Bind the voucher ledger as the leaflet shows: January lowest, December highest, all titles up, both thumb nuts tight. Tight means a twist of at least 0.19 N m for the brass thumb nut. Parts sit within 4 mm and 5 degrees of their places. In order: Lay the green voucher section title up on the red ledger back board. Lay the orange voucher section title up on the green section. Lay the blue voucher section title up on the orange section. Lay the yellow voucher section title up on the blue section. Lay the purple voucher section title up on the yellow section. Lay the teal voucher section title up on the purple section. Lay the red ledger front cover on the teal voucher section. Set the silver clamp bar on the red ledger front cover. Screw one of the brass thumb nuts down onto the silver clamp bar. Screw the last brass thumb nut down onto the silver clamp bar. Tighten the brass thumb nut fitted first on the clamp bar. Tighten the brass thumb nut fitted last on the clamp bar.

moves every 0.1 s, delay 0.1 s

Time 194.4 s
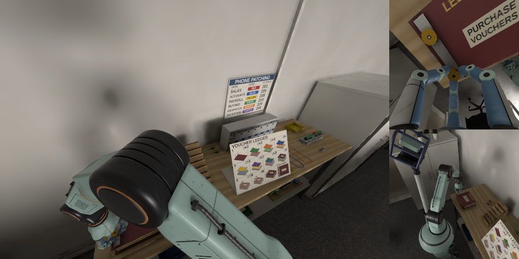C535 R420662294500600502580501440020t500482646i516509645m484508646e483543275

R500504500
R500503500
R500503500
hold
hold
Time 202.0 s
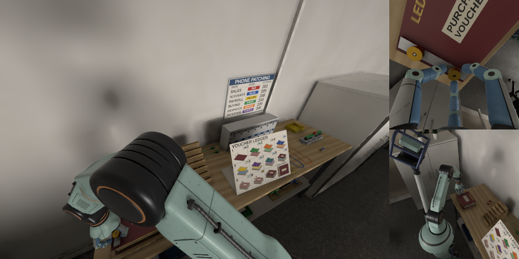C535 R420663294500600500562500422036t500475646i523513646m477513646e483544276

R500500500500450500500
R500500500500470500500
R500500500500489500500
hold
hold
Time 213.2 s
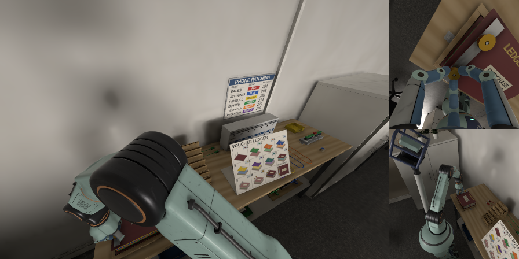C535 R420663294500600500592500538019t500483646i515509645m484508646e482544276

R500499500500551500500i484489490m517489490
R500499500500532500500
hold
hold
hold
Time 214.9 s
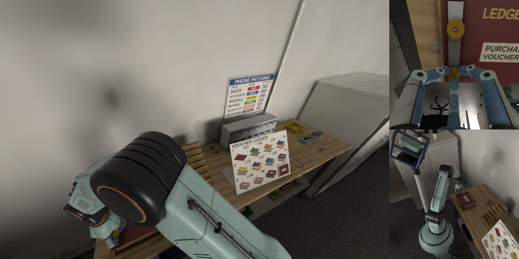C535 R420663294500600500600500496024t500481646i517510646m482510646e482544276

R500500501500470500500t500494500i506503500m496503500
R500500500500454500500i504502501m496503500
R500500500499447500500m498502501
R500500500499445500500t500499501
R500500500500445500500i501500500
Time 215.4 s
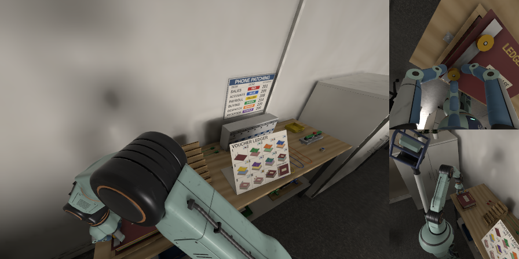C535 R420663294500600500571500570035t500475646i522513646m477513647e482544276

R500500500500446500500
R500500500499446500500
R500500500499446500500
R500500500500446500500
R500500500500446500500
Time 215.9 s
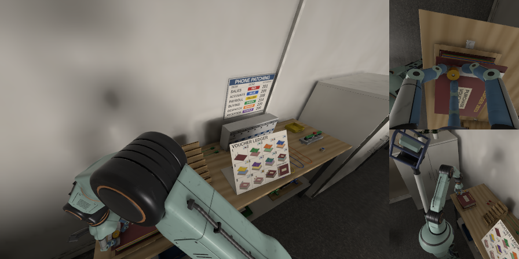C535 R420663294500600500475500597036t500475647i523513646m477513647e482544276

R500500500499446500500
R500500500499446500500
R500500500500445500500
R500500500500446500500
R500500500499445500500
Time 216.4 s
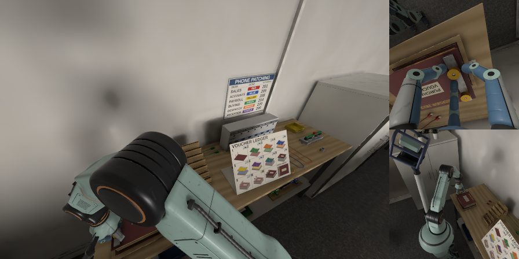C535 R420663294500600501404500528036t500475647i523513646m477513647e482544276

R500500500499445500500
R500500500500446500500
R500500500500446500500
R500500500500446500500
R500500500500445500500
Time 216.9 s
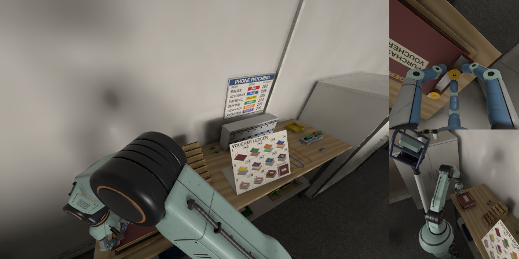C535 R420663294500600500427500431036t500475647i523513646m477513647e482544276

R500500500499445500500
R500500500499446500500
R500500500500445500500
R500500500500446500500
R500500500500446500500
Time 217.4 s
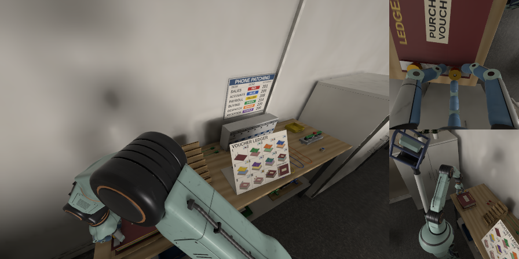C535 R420663294500600500523500403036t500475647i523513646m477513647e482544276

R500500500500446500500
R500500500499446500500
R500500500499450500500
R500500500500468501500
hold
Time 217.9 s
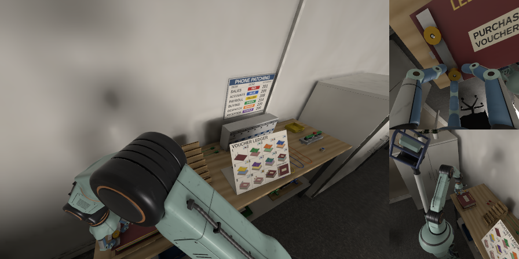C535 R420663294500600500590500457036t500475647i523513646m477513647e482544276

R500500500500499500500
hold
Rt500507500i495498501m506496500
R501500500t500512500i490495501m511493500
R501500499500501500500t500508499i490494500
R500499499500502500500t500506499i494497499m506497499
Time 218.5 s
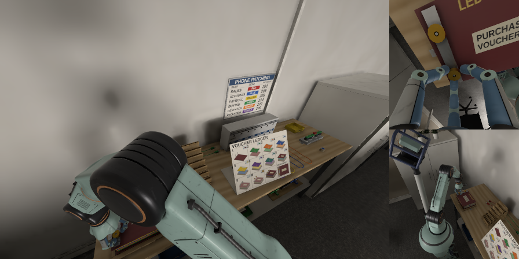C535 R420663294500600500590500457021t500482648i516509648m483509648e482544276

R500500500500503500500t500505498i495497498m506497497
R500500500500507500500t500512495i487494493m513492492
R500500500500514500500t500517491i481490488m520488487
R500500500500530500500t500514493i484492491m516489490
R500499500500546500500t500513494
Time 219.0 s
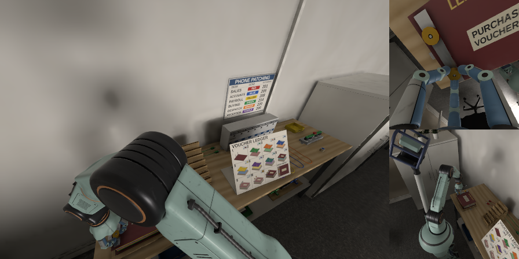C535 R420664294500600500575500434019t500483647i516508647m485510647e482544276

R501499499500553500500t500513494i483493491m516488490
R500499499501554500500t500515493i481492490m518486489
R500499500501554499500t500517492i479491488m520485487
R500500500500555500500t500518491i478491487m521485486
R500500500500554500500
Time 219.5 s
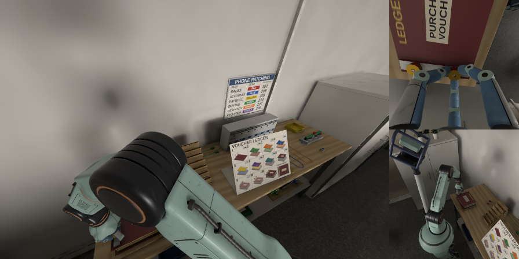C535 R421664294500600500482500402018t500483647i516507647m485509647e482544276

R500499500500553500500t500517491m520485486
R499499499500554500500
R499499500500555500500
R499499500500554500500
R499499500500554500500
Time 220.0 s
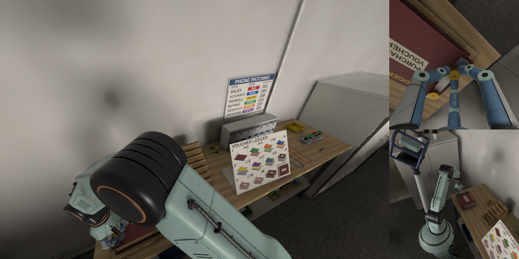C535 R421664294500600500407500464018t500483647i516507647m485509647e482544276

R499499500501555500500i478492487m520484486
R499499500501554500500
R499499501500555500500
R500499501500554500500
R500499501500554500500
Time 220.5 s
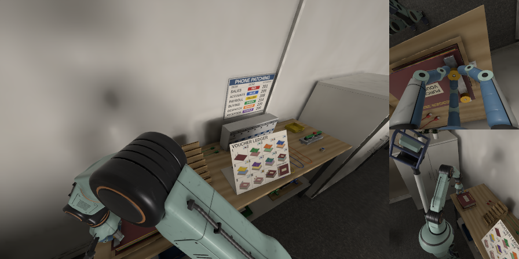C535 R420664294500600500422500563018t500483647i515508646m484508647e482544276

R500500501500554500500
R500499501501554500500i478493488
R500499501501554500500
R501500501500555500500
R501499501500554500500
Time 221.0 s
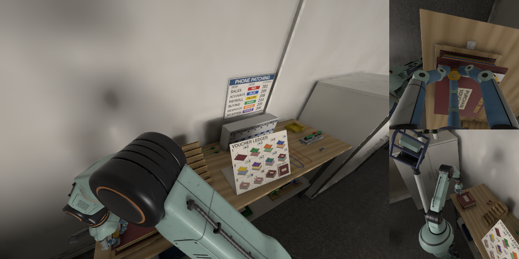C535 R420664294500600500514500599018t500483647i514508646m484508647e482544276

R501499500501554500500
R501500500501554500500
R501500500500555500500
R501499500500553500500
R501499500501554499500
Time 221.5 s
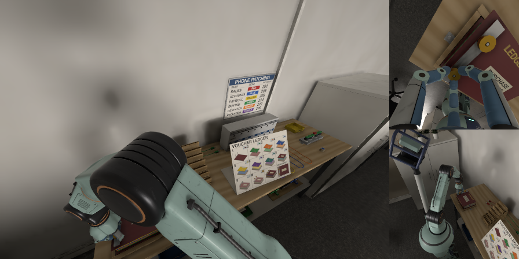C535 R420664294500600500592500538018t500483647i514509646m484508647e482544276

R501500500501550499500i480491488
R501500499500532500500
R501499499
hold
hold
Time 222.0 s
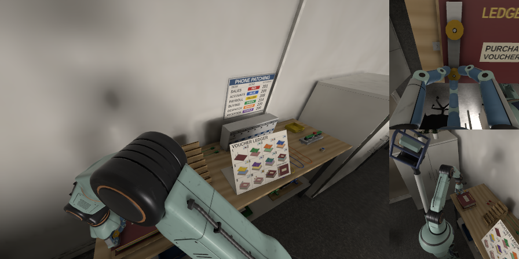C535 R420664294500600500600500490018t500483647i515508646m484508647e482544276

Rt500509496i489496495m511492494
R501499499500497500500t500499500i499500500m501500500
R501499498500492500500t500498500i502501500m498501500
R500499498500485500500t500496500i503502500m497502500
R500500499500469500500t500493499i507504499m493504499
R500500499500453500500t500493499i507504499m494504499
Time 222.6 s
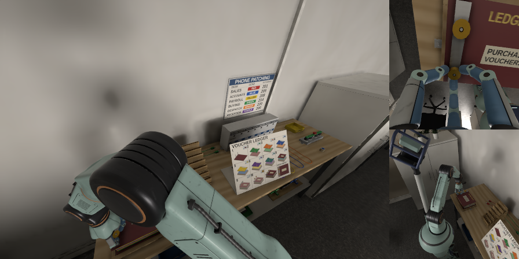C535 R420664294500600500599500516028t500478647i519511647m481510647e482544276

R500500500500446500500t500496500i505503500m497503500
R500500500500445500500i501501500
R500500500500446500500
R500500500499446500500
R500500500499446500500
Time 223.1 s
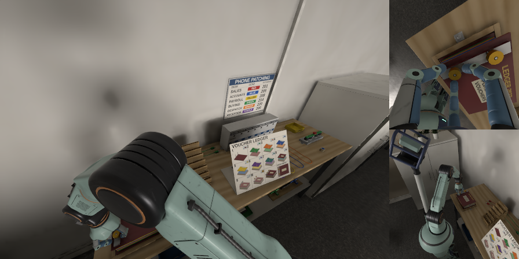C535 R420664294500600500536500593036t500474647i523513646m477513647e482544276

R500500501500445500500
R500500500500445500500
R500500500499447500500
R500500500499446500500
R500500500500445500500
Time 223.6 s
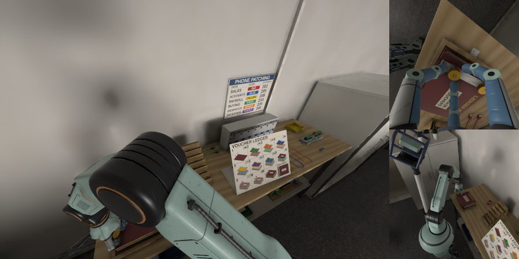C535 R420664294500600500438500578036t500474647i523513646m477513647e482544276

R500500500500446500500
R500500500500446500500
R500500500500445500500
R500500500499446499500
R500500500499445499500
